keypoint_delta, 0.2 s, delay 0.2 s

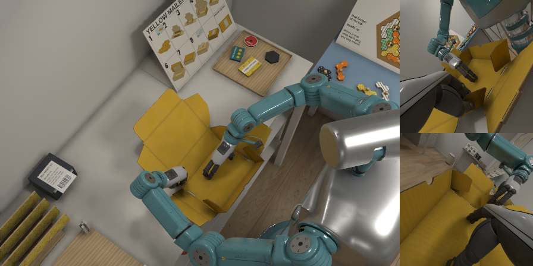R 95 1550 682, -2 100 -2, -74 -3 -67, 96, tips 16 -8 122, 21 106 124, 4 106 125. L -56 1502 598, 4 99 14, -78 12 -62, 0, tips 17 -39 124, 24 -51 125, 5 -51 123. Base. Camera 2365, 1 88 47, 100 -1 0

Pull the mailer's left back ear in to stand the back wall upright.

R500518498506493500525507514t500501500i500500500m502490503 L528504483482499508486498517t504462477i494527484m500508495 B500500500
